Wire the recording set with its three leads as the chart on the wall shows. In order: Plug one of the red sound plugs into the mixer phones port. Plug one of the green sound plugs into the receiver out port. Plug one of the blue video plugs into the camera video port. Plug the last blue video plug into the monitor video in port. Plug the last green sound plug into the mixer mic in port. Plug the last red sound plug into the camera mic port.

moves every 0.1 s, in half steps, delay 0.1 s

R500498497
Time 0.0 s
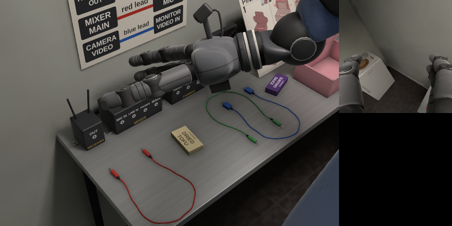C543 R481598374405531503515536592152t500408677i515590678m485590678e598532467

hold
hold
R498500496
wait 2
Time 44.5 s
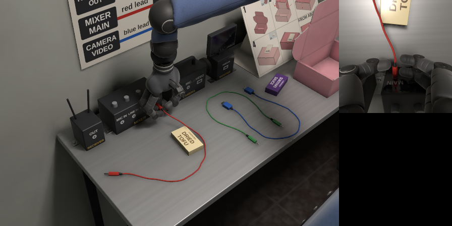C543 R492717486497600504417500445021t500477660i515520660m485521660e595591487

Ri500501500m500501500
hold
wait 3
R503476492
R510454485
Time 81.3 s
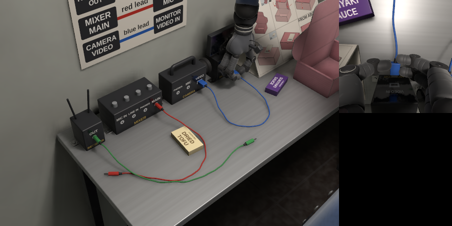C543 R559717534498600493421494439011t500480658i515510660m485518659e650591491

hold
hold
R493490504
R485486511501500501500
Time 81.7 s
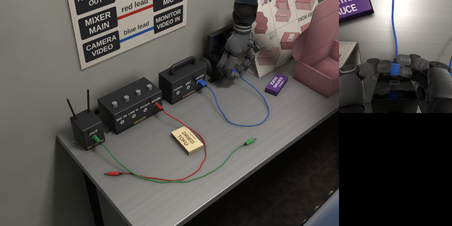C543 R558717534498600493421494440011t500480658i515510660m485518659e649591491

R487490509
R494498503
R497502500
R497502500
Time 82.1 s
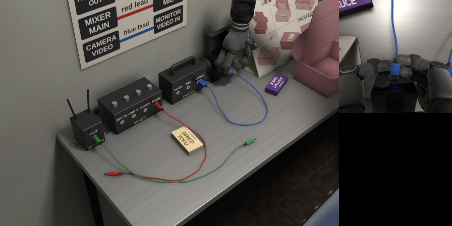C543 R556716537497600494421494440011t500480658i515510660m485518659e647591491

R496502501
R494504500
R493502501
R494498503
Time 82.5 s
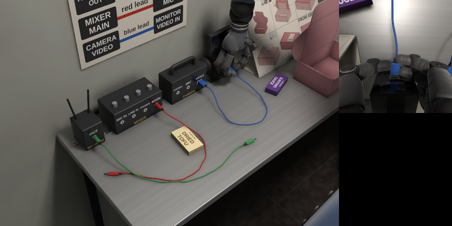C543 R555717537497600494421494440011t500480658i515510660m485518659e646592491

R496496504
R494496505
hold
hold
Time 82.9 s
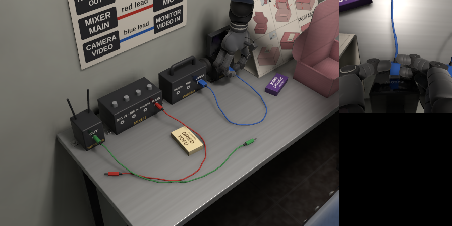C543 R555717538497600494421494440011t500480658i515510660m485518659e646592491

R496496501
hold
Rt500511495i500491495m500490496
Rt500515492i500488493m500487494
R494496503i500487493
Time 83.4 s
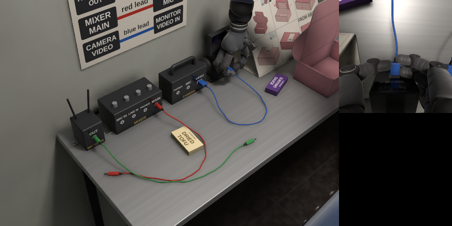C543 R555717538497600494421494440011t500480658i515510660m485518659e646592491

R491496505t500516492m500487494
R490496510e477498502
R488496511m500486494
R488496511i500487493
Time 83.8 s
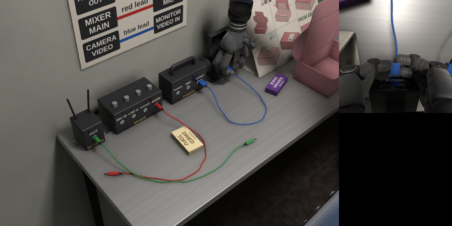C543 R554717539497600494421494439010t500481658i515510660m485518659e644592492

R490496510500500500500
hold
hold
R496496501
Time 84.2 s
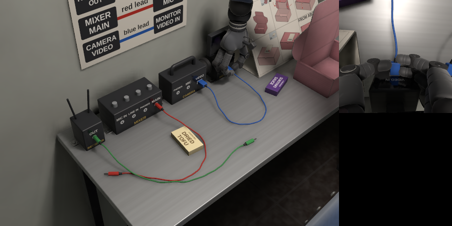C543 R554717539497600494422494438010t500481658i515510660m485518660e644591492

R499496496
R500498494
hold
R499496496
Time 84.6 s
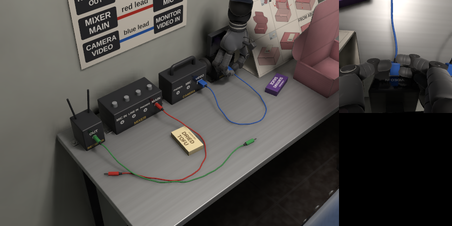C543 R554717539497600494421494439010t500480658i515509660m485517660e645591492

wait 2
Rt500511494i500494495m500492496
R499498499t500499500i500507499m500502499
Rt500492500i500516500m500509500
Rt500490501i500517501m500510501
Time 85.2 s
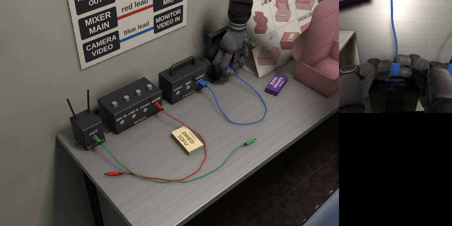C543 R554717539497600494421494439012t500480658i515511659m485518660e644591492

Rt500491501m500509501
Rt500496500i500505500m500507500
Rt500499500m500504500
Rt500501500m500503500
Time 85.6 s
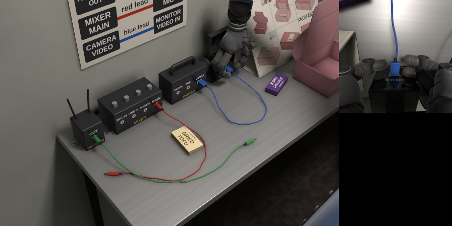C543 R554717539497600494421494439034t500470659i515527660m485528660e644591492

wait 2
Rm500500501
hold
Rm500499501
Rm500499500
Rm500498500
hold
Rt500504500i500496501m500495500
Rt500505500m500494500
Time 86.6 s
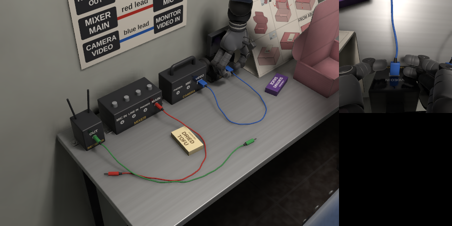C543 R554717539497600494421494439033t500471659i515527660m485528661e644591492

Ri500495500
R501496499t500503500i500494500m500498500
Rt500502500i500494500m500500499
Rt500502500i500495500
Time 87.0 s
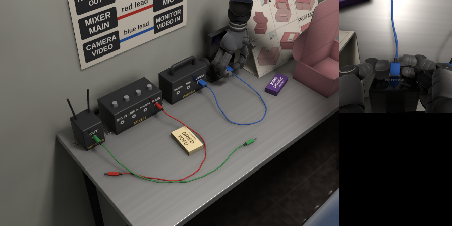C543 R554717539497600494421494439023t500476659i515521660m485525661e644591492

Rt500503500i500494500
Rt500504500i500494500
Rt500504500i500495500
Rt500499500i500494500
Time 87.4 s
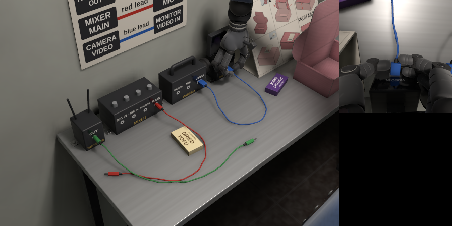C543 R554717539497600494421494439017t500480659i515514661m485525660e644591492

Ri500494500
Rt500502498i500497498m500497499
Rt500510495i500494495m500492497
Rt500516491i500490492m500487494
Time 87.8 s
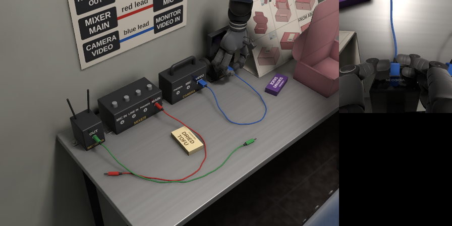C543 R554717539497600494421494439016t500479659i515510661m485525660e644591492

Rt500516491i500488492m500487494
Rt500515492i500487493m500490496
R497496497
R496496498t500515492m500490496
R493496501
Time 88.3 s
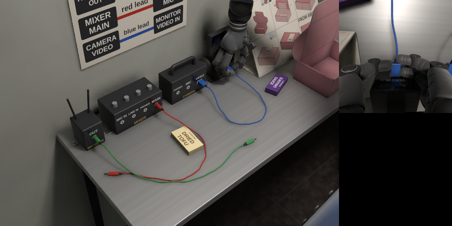C543 R554717539497600494421494439011t500482658i515511660m485520658e645591492

R491496505
R488496508
R487496509
hold
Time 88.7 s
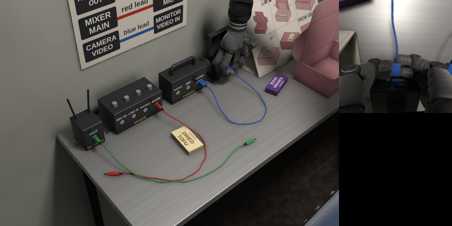C543 R554717539497600494421494439011t500482658i515511660m485520659e644591492

hold
R496496501
R500496494
R500496494
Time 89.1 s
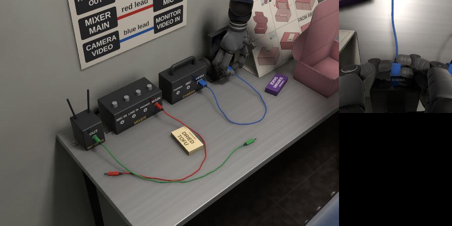C543 R554717539496600494421494438011t500482658i515511660m485520659e644592492

hold
R497496494
hold
Ri500487493
Rt500509494i500493495m500494497
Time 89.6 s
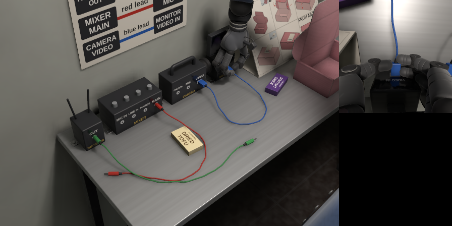C543 R554717539497600494421494439010t500482658i515511660m485520659e645591492

R497496497t500498499i500506499m500501500
Rt500490501i500515500m500506501
Rt500489502m500507502
Rt500490501i500512501m500508501
Rt500496500m500506501
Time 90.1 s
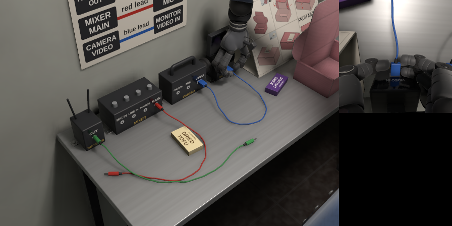C543 R554717539497600494421494439026t500474659i515522659m485524659e645591492

Rt500500499i500502500
Rt500501500
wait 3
Rm500500501
hold
Rm500499500
hold
Rm500498499
R500494497
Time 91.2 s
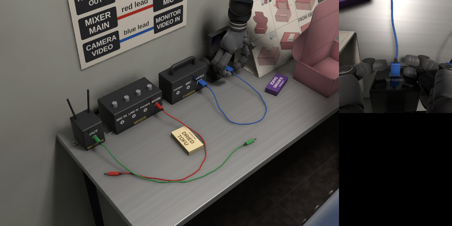C543 R554717539497600494421494439034t500471659i515527660m485529661e645591492

R503478494
R509458489
R518440475501502501500
R524432458505506506500t500504500i500496500m500496500e563468485
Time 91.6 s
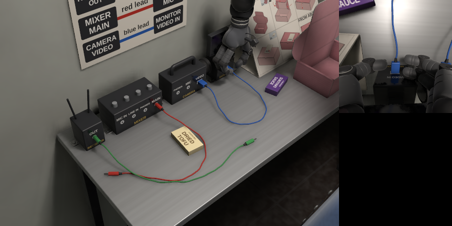C543 R556712538497600494421494439033t500471659i515527660m485527660e647589491

R522446444515518516500t500502499i500499499m500498499e601474476
R511464432525528526500t500501500i500499500m500499500e628498470
R504476425530534532500t500501499i500499500m500499500e631522468
R500482424531536536500t500506497i500494498m500494498e626534465
